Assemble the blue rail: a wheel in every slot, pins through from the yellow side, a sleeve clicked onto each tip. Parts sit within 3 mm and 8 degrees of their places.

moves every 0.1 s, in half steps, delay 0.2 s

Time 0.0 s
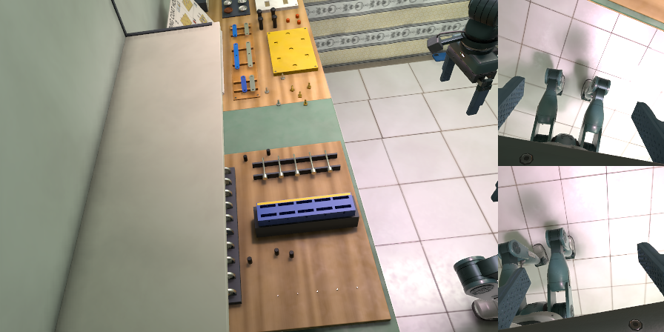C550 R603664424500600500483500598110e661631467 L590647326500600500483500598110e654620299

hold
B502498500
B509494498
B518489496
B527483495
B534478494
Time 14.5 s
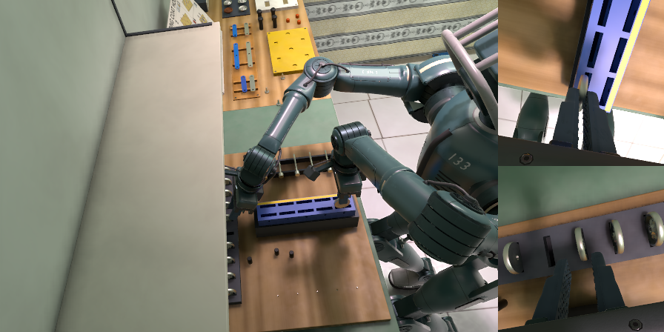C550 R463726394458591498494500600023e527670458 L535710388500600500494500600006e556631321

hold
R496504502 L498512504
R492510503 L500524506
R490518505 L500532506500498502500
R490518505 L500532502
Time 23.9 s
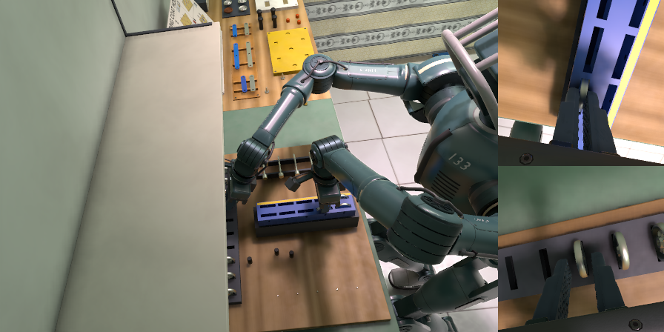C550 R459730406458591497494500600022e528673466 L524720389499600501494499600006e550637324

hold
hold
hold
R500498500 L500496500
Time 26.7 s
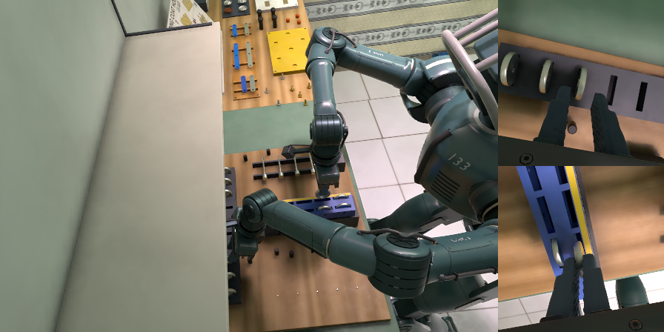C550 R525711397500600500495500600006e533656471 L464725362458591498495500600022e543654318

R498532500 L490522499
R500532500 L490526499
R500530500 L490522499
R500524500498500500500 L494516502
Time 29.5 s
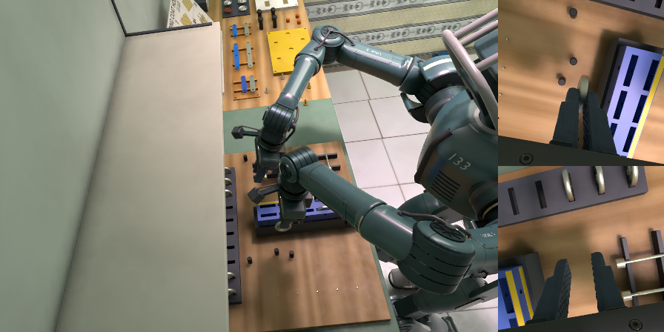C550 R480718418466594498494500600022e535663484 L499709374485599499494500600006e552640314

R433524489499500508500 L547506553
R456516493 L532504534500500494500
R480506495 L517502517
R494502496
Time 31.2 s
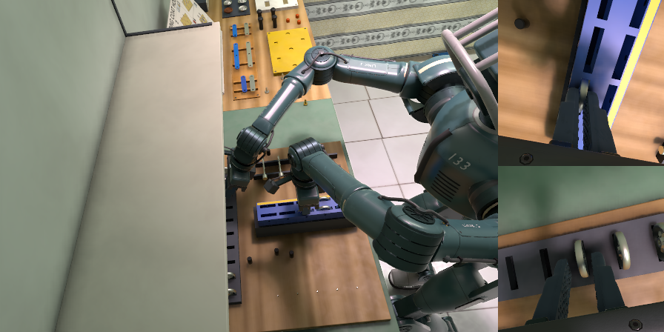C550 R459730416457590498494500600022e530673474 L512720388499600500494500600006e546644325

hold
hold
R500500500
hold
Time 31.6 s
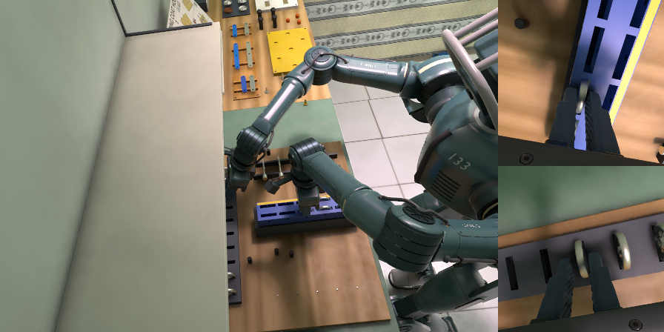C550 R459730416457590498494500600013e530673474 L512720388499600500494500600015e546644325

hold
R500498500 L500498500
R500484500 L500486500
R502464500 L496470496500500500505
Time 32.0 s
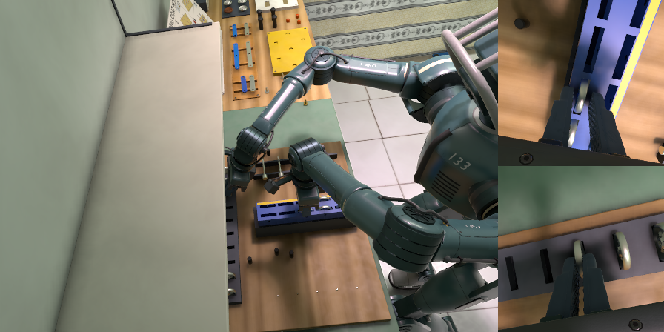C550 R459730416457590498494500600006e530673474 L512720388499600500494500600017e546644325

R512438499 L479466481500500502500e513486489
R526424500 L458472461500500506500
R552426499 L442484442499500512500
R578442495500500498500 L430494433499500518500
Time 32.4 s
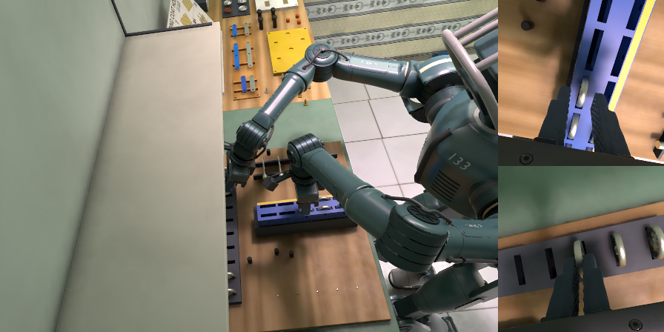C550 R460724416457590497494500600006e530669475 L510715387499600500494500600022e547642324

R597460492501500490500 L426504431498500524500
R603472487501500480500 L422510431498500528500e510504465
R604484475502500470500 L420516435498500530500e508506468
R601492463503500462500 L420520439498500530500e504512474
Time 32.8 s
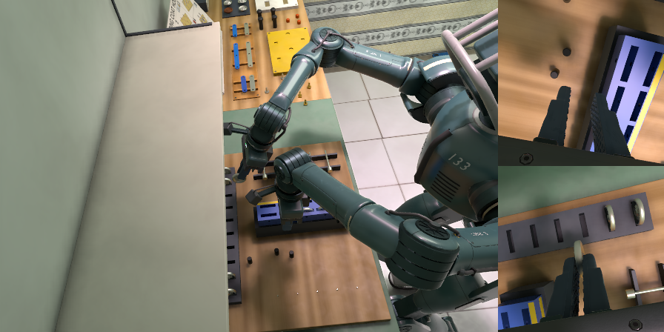C550 R474711415459591497494500600006e534662481 L497713374487599499494500600022e549643316

R595502452503500460500 L417528446498500528500e497522480
R590506444503502460500 L419532451498500524500e491526487
R584510443502502468500 L425532457499500518500e486530495
R576510449500500476500 L432530463499500512500e486530499
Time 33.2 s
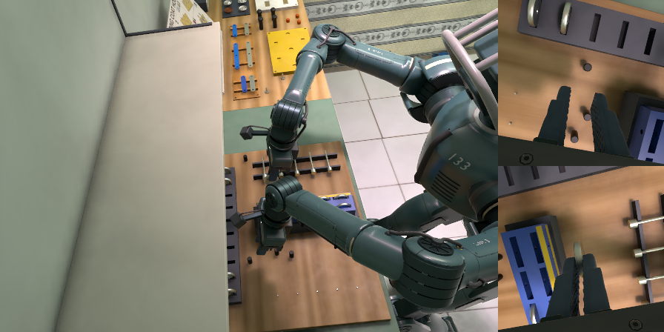C550 R497709407485599499494500600006e533659475 L478719359465594498494500600022e549648310

R557508464499500486500 L450522475499500508500
R536504476 L467514484
R517502487 L484506493
R506500494
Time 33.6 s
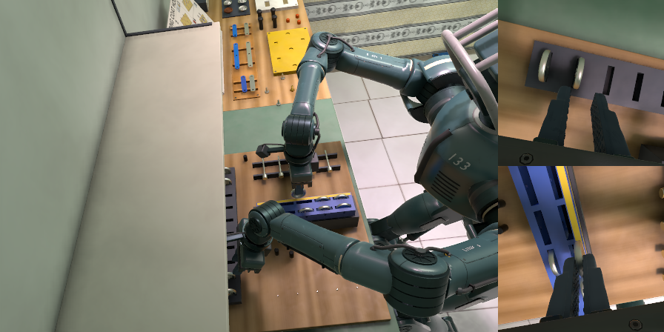C550 R510710398499600500495500600006e532659470 L466724353458591498494500600022e546652310

hold
L502500500
R500502500 L500502500
R500512500500498500500 L498508500
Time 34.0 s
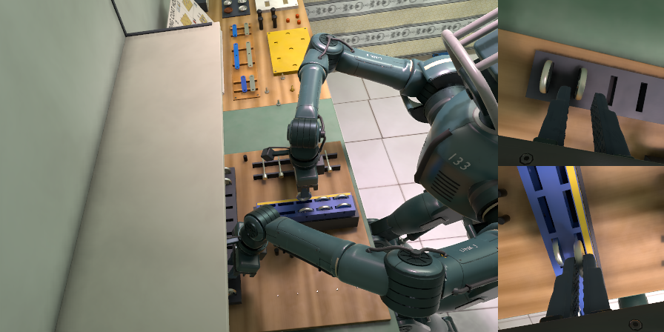C550 R513710396500600500495500600006e531659469 L464725352458591497494500600022e546654311

R500522500 L494514500
R498530500 L490522499
R500534500 L490526499
R500532502e498508500 L492522499
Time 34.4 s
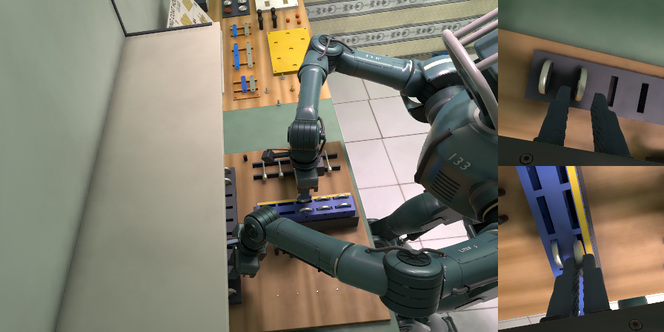C550 R513713396500600500494500600006e531660469 L464726352458591497494500600022e545654311

R500524500500500500511 L494514500502500500478
R500512500 L496508500
hold
hold
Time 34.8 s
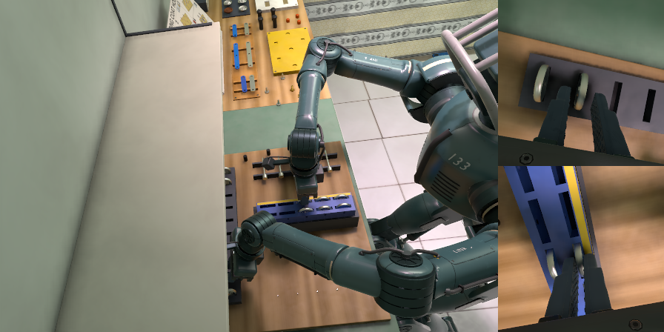C550 R513719396500600500494500600012e531663469 L462730352458591498494500600019e544657312

hold
hold
R500498500 L500496500
R500484500 L500484500
R496470502500500500505 L500468500
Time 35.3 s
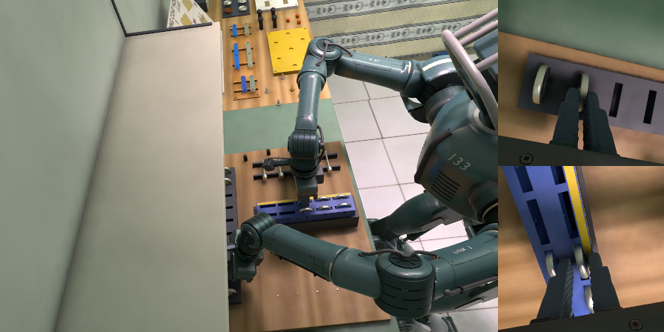C550 R513720396500600500494500600017e530663469 L462731351458591498494499600006e544658312

R475468514500500502500 L506446504
R452474529500500506500 L513430513
R429484541499500512500 L532428530
R417496549499500518500 L551440546498500498500e521448509
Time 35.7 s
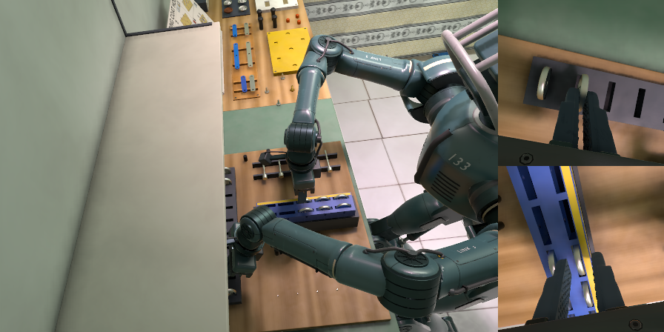C550 R508714399498600500494500600022e531661471 L463721353458591498494499600006e546653311

R412506550500500524500 L564456558499500492500e519452517
R412512550500500528500 L570470565501500484500
R414518550498500530500 L572482567502500474500
R414522550498500530500 L572488567502500464500
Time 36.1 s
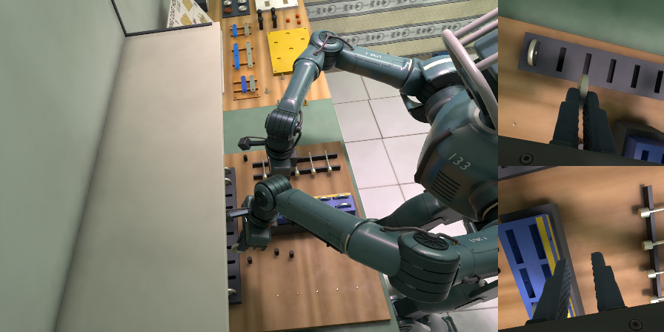C550 R492714408485599499494500600022e532661475 L474711362461592498494500600006e549645313

R416528551498500528500 L572498569503502460500
R419530547498500524500 L570504567503500460500
R425532545499500518500 L566508563502500466500
R433528538499500514500 L557508554502500476500e492500534
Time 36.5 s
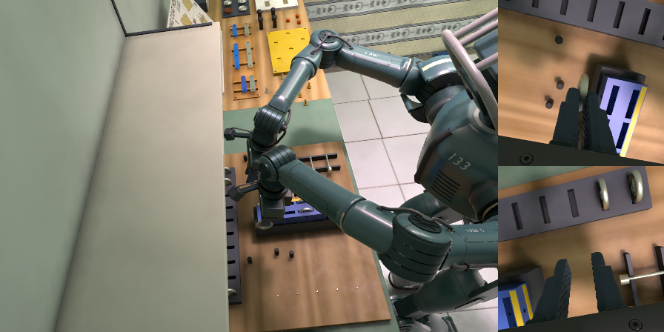C550 R474719419465594498494500600022e534665482 L489709376484599500494499600006e547644320

R450520529 L544506539501500488500
R469512518 L528504524500500496500
R485506507 L513502511500500498500
hold
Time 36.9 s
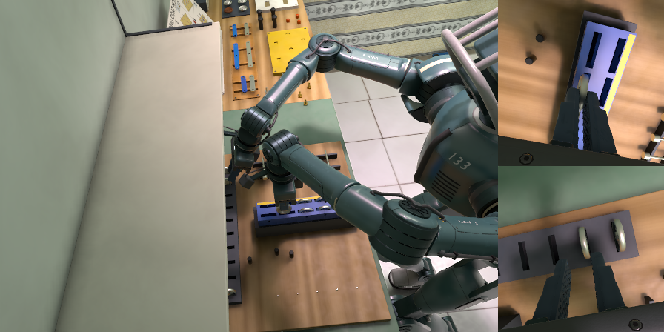C550 R462724426458591497494500600022e533670484 L500711387499600500494500600006e545644328

R500500500 L500500500
hold
L500502500
R496506500 L500512500
R494514500 L500524500
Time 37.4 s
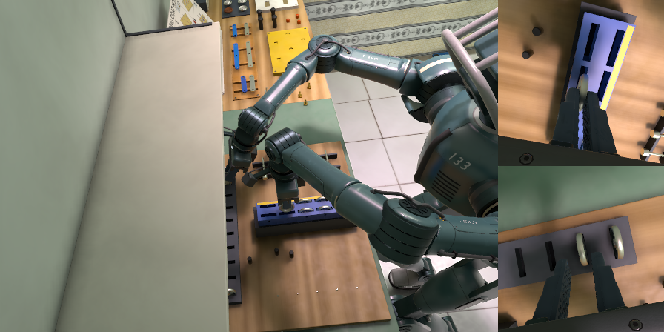C550 R461724426458591497494500600022e533670484 L500711387500600500494500600006e545644328

R490522499 L498532500
R490524501500500502500 L498532500
R490522501 L500530500
R494516500500500500478 L500526500500500500511
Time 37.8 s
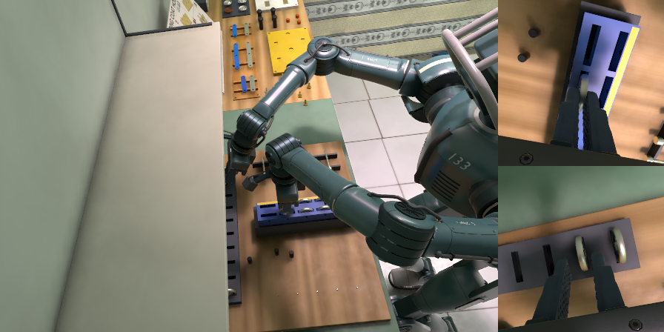C550 R459727426458591497494500600022e533672483 L500716387500600500494500600006e544646328

R496508498
hold
L500500500
hold
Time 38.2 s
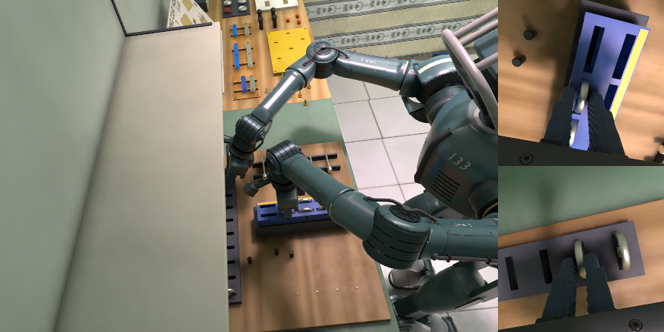C550 R458730426458591497494500600007e532674482 L500720387500600500494500600017e543648328

hold
R500496500 L500498500
R500480502 L500482500
R502460500 L496466494500500502505
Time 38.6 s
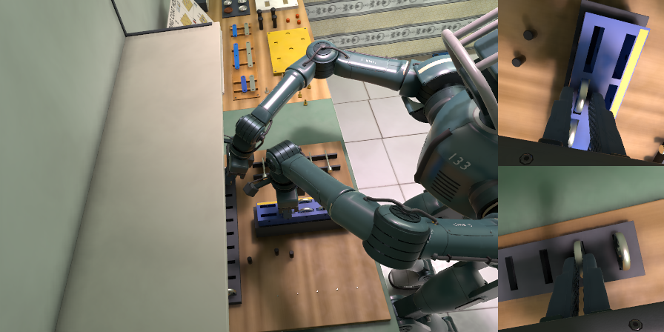C550 R458730426458591497494500600006e532674482 L500720387500600500494500600017e543648328

R513434491 L478464470500500506500
R527420480e508454499 L456474443499500510500
R553424463e510450497 L439488420499500516500e515494457
R574444447500500494500 L434500411498500524500
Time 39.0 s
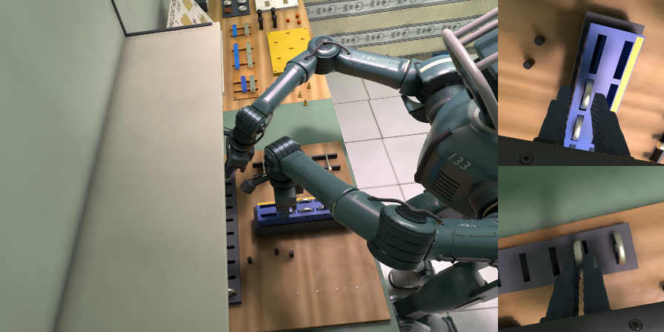C550 R461718425457590497494500600006e533667482 L496714381496600500494500600022e545646324

R586464438501500482500 L432510411498500530500
R591476434502500470500 L430518409498500534500
R591490432503500458500 L432528411498500534500
R591498432503500454500 L433534415498500530500
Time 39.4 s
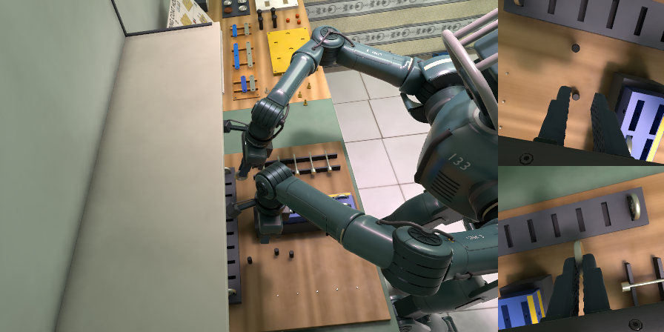C550 R475710414465593498494500600006e534662480 L483715365479598499494500600022e547646316

R586506436503500458500 L439536422498500524500e507524462
R578510445502500468500 L445534428499500518500e504522472
R559508458501502480500 L460526445499500510500
R540506473501500490500 L472518464
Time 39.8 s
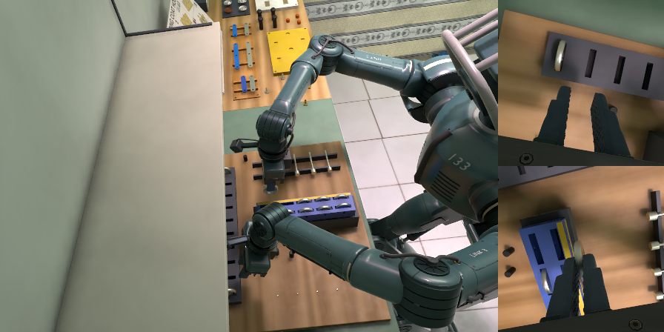C550 R494709401493600500494500600006e531660469 L470722348461592498494500600022e549651306

R519502487 L487508485500500502500e497518492
R506502496 L494502496
L500500500
hold
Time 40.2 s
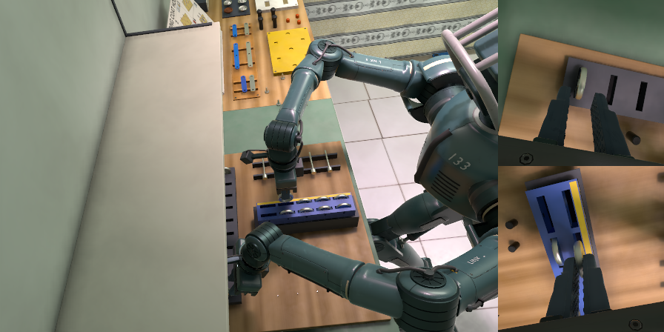C550 R501710396500600501494499600006e530661464 L465725341458591498494500600022e549655303

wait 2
R498510500 L498508500
R498522500 L494514500
R498532500 L490522499
R500534500498502500500 L488524501
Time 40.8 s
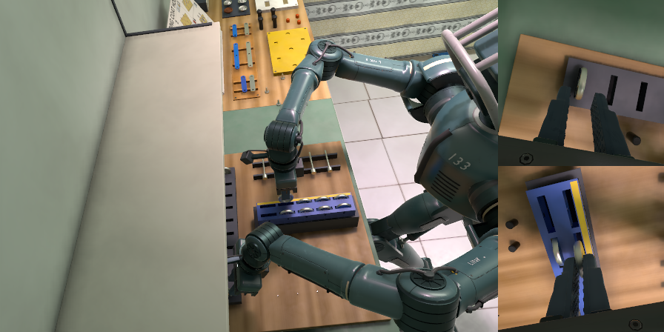C550 R501711396500600500494500600006e530661464 L465725341458591498494500600022e549656303

R500530500 L490522501
R500524500500500500511 L494516500500500500478
R500514500
L498504500
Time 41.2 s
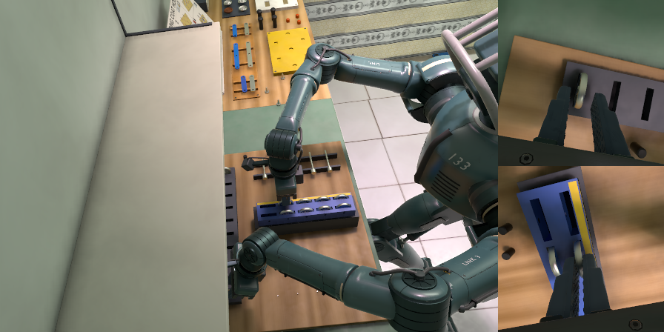C550 R500718396500600500495500600006e529665465 L463730341458591498494500600022e547659305

hold
hold
L500500500
R500496500 L500496500
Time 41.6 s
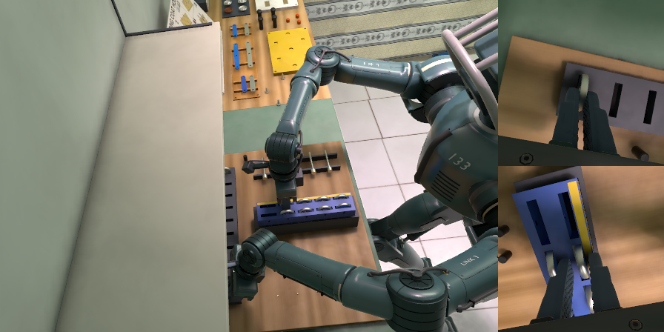C550 R501720396500600500494500600017e529665465 L463731341458591498494500600007e546659305

R500482500 L500482500
R496466506500500502505 L502462502
R474466526500500506500 L507434511
R448476553499500510500 L516420527
R431490572499500516500e513490549 L532426554500500498500
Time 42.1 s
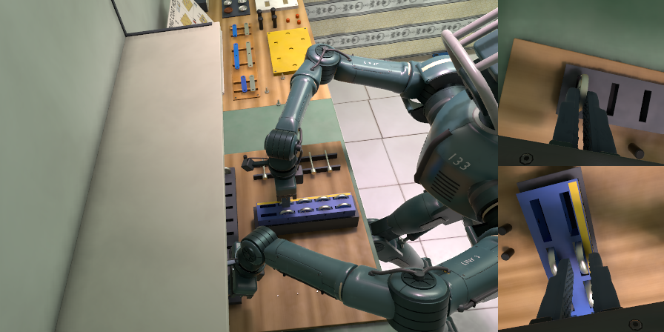C550 R500715397499600500494500600022e530663466 L463726341458591498494500600006e548656304

R422502581498500524500e514496557 L547444579500500494500
R422512581498500530500 L554462592501500484500
R420520583498500534500 L556474598502500472500e482478565
R422528581498500534500 L555490600503500460500
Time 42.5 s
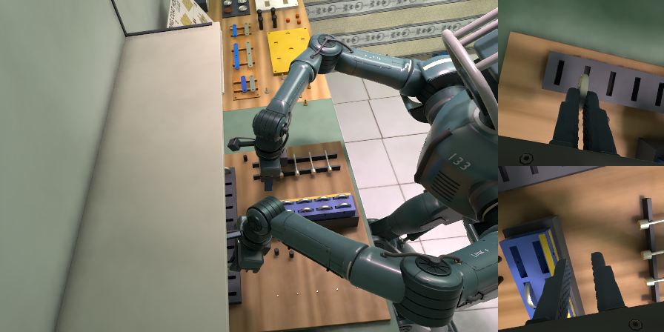C550 R488713409488599499494500600022e532662474 L469713351459591498494500600006e549649307

R425532577500500532500 L554498598503500454500
R429536573500500524500 L552506594503500458500
R438532564499500518500 L547508583502500468500
R453524549 L536508563501500480500
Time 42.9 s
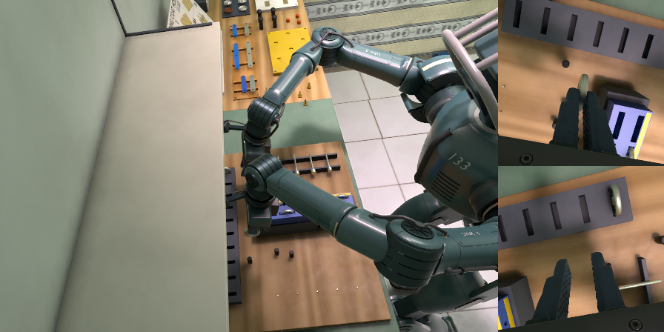C550 R471719426465594498494500600022e535666486 L480709372484599500494499600006e544648322

R470516530500500504500 L523506540
R485508515 L513504519
hold
hold
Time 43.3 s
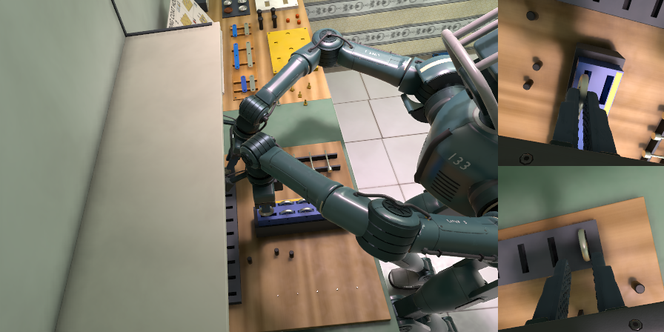C550 R461724436458591497494500600022e537671491 L488711386499600500494500600006e541651333

L498500500
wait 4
R500500498
hold
hold
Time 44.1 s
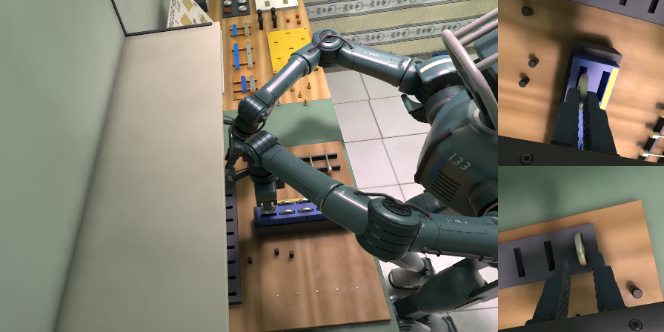C550 R460724437458591497494500600022e537671491 L488711387499600501494499600006e541651333

hold
R498506500 L500510500
R494514500 L500522498
R490522499 L500532498
R488524499 L500534498500500498500e494510504
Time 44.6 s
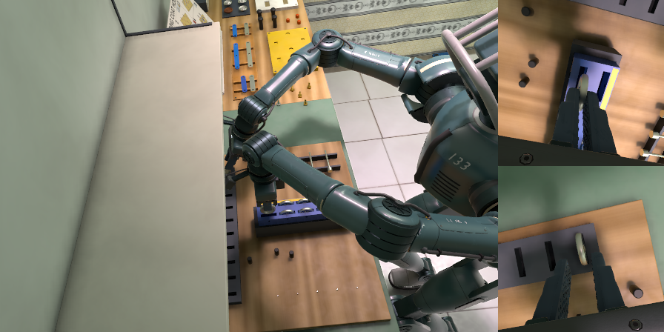C550 R460725437458591497494500600022e536671490 L488712387499600501494499600006e541652333

R490522501 L500530500
R494516500500500500478 L500524502500500500511
R496508500 L500514500
hold
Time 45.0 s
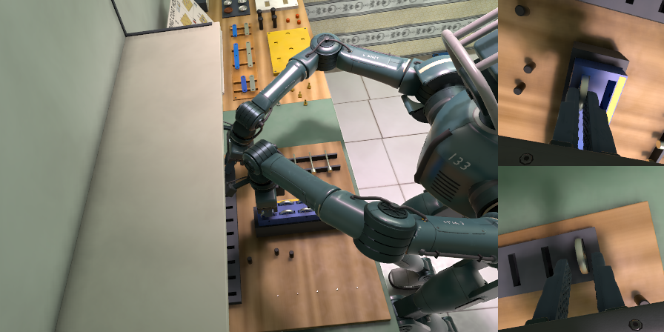C550 R458730437458591497495500600022e535674489 L488719386500600500494500600006e540654333

hold
L500500500
hold
R500496500 L500498500
